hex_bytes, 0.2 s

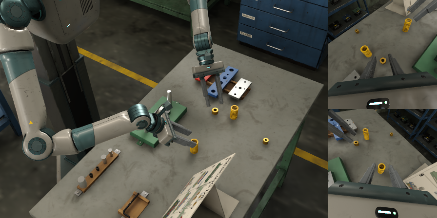R 37 1126 872, 67 72 17, 25 0 -97, 50. L 151 1156 1084, 17 74 -65, -97 0 -25, 46. Base. Camera 1214, -4 74 67, 100 6 0

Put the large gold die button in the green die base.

8008008008008008009BF78F7F48D2800800800A40800800800
